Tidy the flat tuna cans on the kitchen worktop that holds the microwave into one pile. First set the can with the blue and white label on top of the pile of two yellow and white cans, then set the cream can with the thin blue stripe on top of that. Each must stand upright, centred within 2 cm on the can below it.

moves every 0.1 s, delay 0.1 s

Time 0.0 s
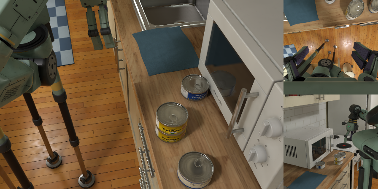C546 R480596399511599513508512401120e427586332

hold
R506505501500500498500
R515512504499501495500
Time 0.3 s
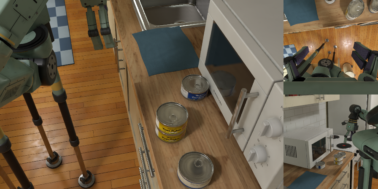C546 R482598399513598513508512401120e427587332

R526521507499501492500
R535528510498502489500
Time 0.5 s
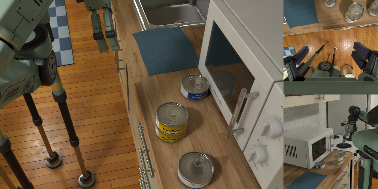C546 R486601400517598512508510401120e428587332

R541533511498502487500
R543533512498502487500e515507497
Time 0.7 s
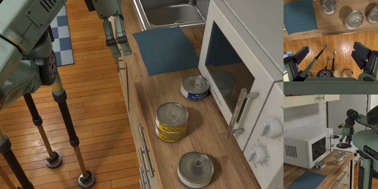C546 R494608402526596510507508401120e431588331

R543532512499502486500e527516495
R544533513499502486500e532519495
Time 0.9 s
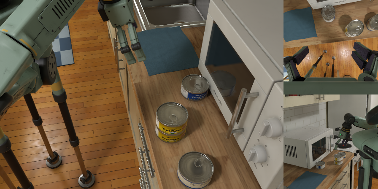C546 R506616405536593508506506400120e436591330

R543533513499502486500e535523496
R542532513498502486500e530517499
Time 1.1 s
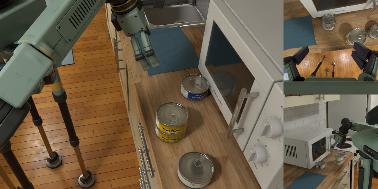C546 R512621407542590506506504400120e443595329

R542533512498502486500e524511501
R541533510499502487500e521509502
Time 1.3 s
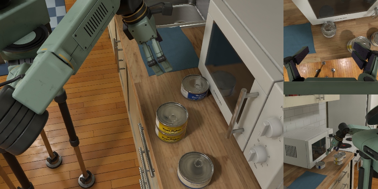C546 R521628409550586504505502400120e448597330

R538533509499501489500e528521500
R533532507499501491500e528523501
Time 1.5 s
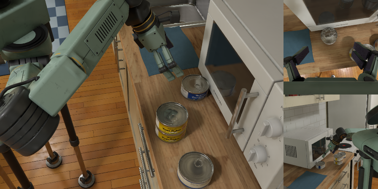C546 R531636412558581503504501400120e454600330

R525525504499501494500
R517517503500501496500
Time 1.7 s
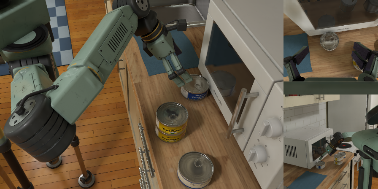C546 R535641412560580502503500400120e459604330

R510510501
hold
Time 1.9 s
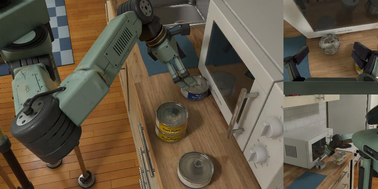C546 R537643413561579502503500400120e460605331

R501501500500500499500
R500500500
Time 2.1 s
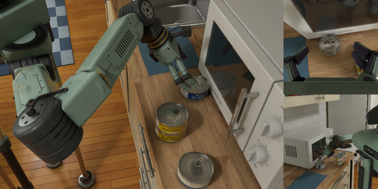C546 R537643413562579502503500400120e460605331

hold
hold
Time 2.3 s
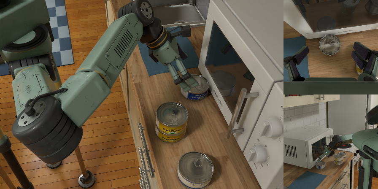C546 R537643412562578502503500400120e460605331

R501502500
R504511502
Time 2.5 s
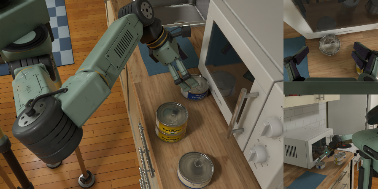C546 R537643412562578502503500400120e460605331

R508522503
R514529503
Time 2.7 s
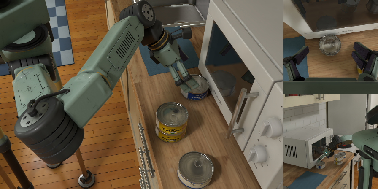C546 R539648413562579502503500400120e462606331

R518529502500500500484
R514521501
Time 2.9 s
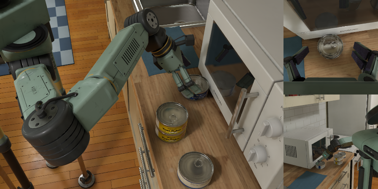C546 R543655413562579502503500400119e465609331

R508511500
hold
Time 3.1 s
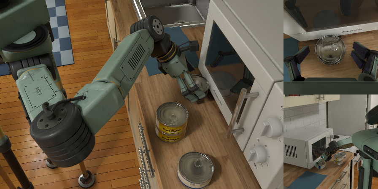C546 R545657413562579502503500400107e466610332

hold
R500500500
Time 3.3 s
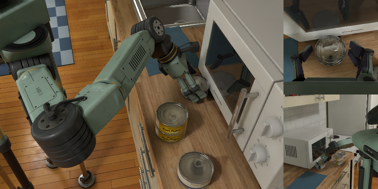C546 R545657413562579502503500400104e466610332

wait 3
R500500500500500500460
R500500500500500500460
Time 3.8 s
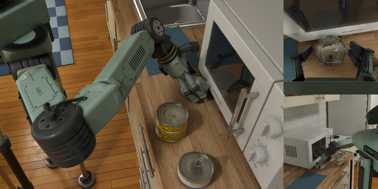C546 R545657413562579502503500400104e466610332

R500500500500500500460
R500500500500500500461
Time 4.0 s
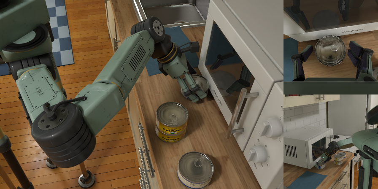C546 R545657413562579502503500400092e466610332

hold
hold
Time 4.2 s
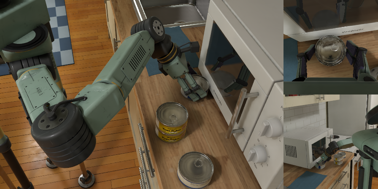C546 R545657413562579502503500400084e466610332

hold
hold
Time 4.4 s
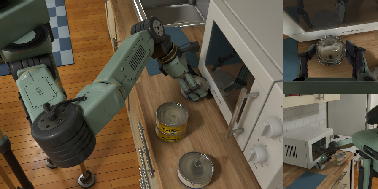C546 R545657413562579502503500400084e466610332

hold
hold
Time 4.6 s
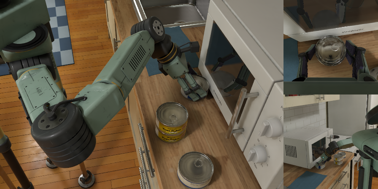C546 R545657413562579502503500400084e466610332

R498495500500501500500
R495486499500503500500
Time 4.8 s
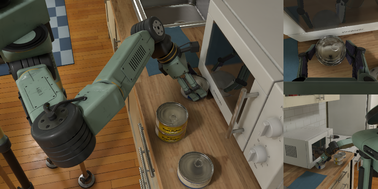C546 R544657413562579502503500400084e466610332

R490474495500505500500
R483462490500507500500
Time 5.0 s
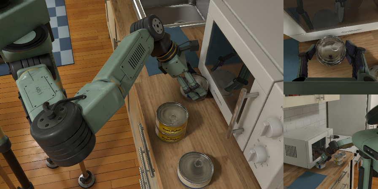C546 R543653413562579500500500400084e465607332

R476458484500508500500
R472461478500509500500
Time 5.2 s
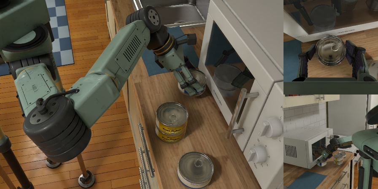C546 R538643410562578496493500400084e460603331

R468467472500510500500
R466473467500510500500
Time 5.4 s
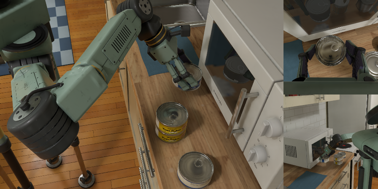C546 R533637406562578493488500401084e453600330

R468481465500509500500
R472489466500508501500
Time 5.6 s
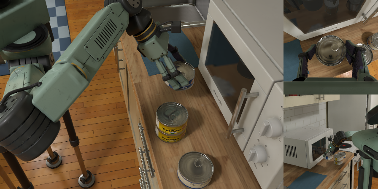C546 R524631398561578488481501402084e444601327

R478495470500507501500e470511490
R486499478499505500500
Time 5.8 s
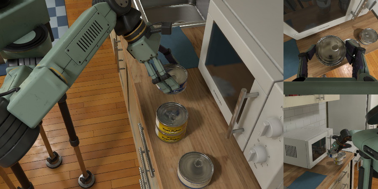C546 R519630391560578485476501403084e437603325

R492501487499503500500
R496500494
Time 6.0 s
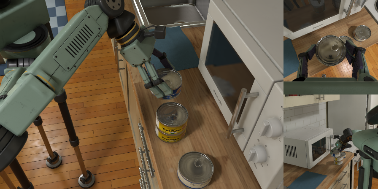C546 R517630388560578483473500404084e434604324

hold
hold
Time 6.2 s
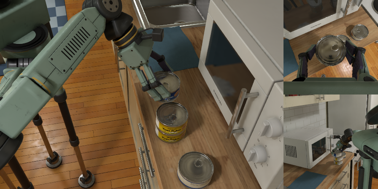C546 R517630388560578483473500404084e434604324

hold
R505502488
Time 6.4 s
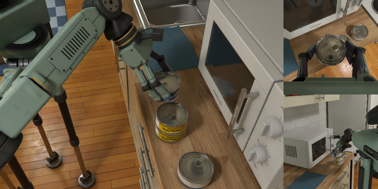C546 R517630388560578483473500404084e434604324

R509504476500500501500
R511508470
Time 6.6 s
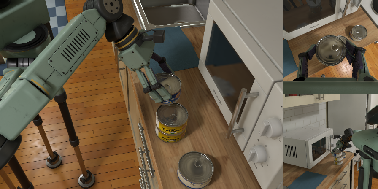C546 R519631382559579484473500404084e432607323

R510511472
R508514480
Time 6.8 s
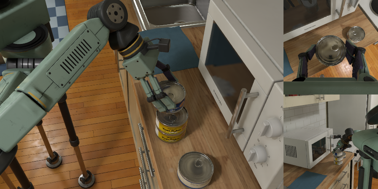C546 R521634376559579483473500404084e429611321

R504514489
R501510496
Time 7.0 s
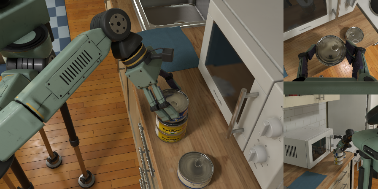C546 R522636375559579483473500404084e428614321

R500506499
hold
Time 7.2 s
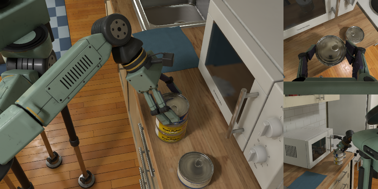C546 R522638374560579483473500404084e427615321

hold
R500502500500500500520
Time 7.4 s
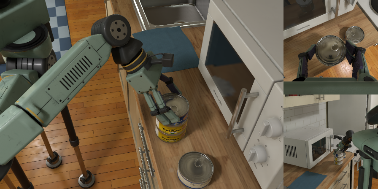C546 R522638374560579483473500404084e427615321

hold
hold
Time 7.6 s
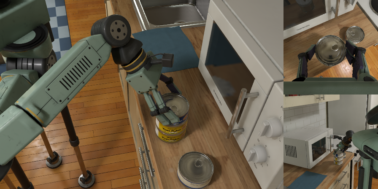C546 R522638374560578483473500404089e427615321

hold
hold
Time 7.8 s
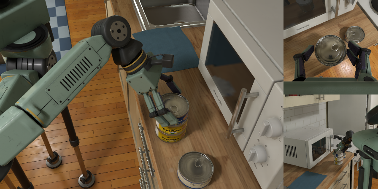C546 R522638374560578483473500404104e427615321

hold
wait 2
R496487501
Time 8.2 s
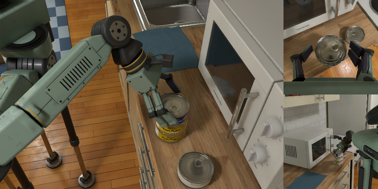C546 R522638374560578483473500404104e427615321

R491474500500499500500
R488466486500494500500
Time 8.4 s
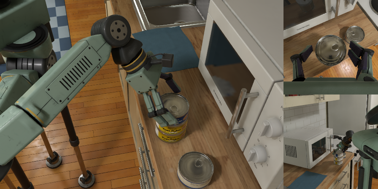C546 R521635375560578483473500404104e426613321

R489467470500489500516e476520496
R493478454501486500500
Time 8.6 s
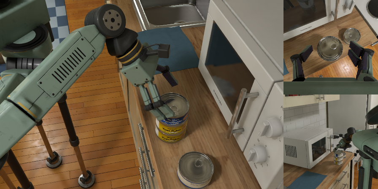C546 R519628371561578486478500402104e421616320

R497492446500486500500
R502506444500486500500
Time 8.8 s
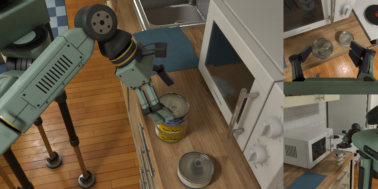C546 R517624362562579493489501401114e416624320

R506517446500486500500
R512530457500485500500
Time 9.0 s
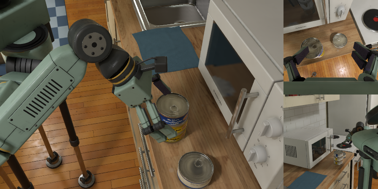C546 R518626347562578502502501400120e413633319

R516539468499485500500
R518542483499486500500
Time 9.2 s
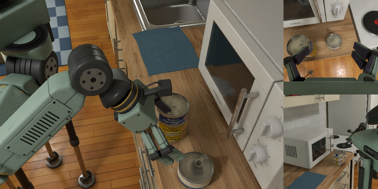C546 R520632342562578507510501401120e413641320

R518540493499488500500
R515531500499491500500
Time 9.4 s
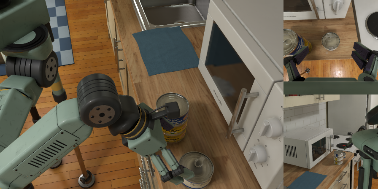C546 R523641338561578513520501402120e415647320

R511520501500494500500
R506510501
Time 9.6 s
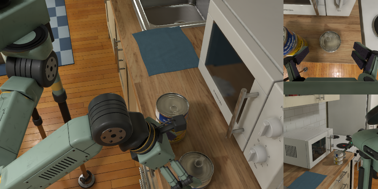C546 R526647338560579516526500403120e416650321

hold
hold
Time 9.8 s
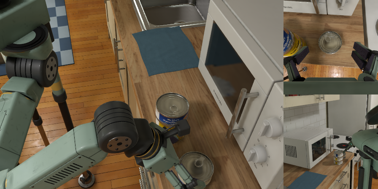C546 R527648338559578518527501404120e417651321

hold
hold
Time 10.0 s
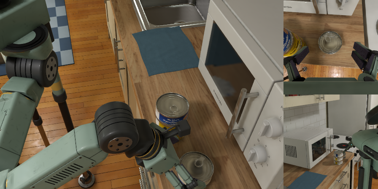C546 R527648338559578517527501404120e417651321

R507507503
R514515506499500499500
